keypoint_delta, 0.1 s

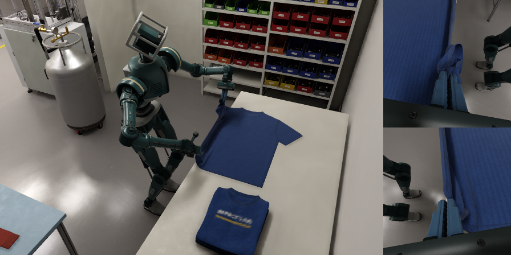R -11 1276 1349, 27 77 58, 94 -8 -34, 3. L 178 1198 1772, -21 77 -61, -88 13 47, 4. Base. Camera 2156, -2 63 78, 100 3 0

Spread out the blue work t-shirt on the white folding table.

R505502495508495504498499503 L516505495505493489499497497
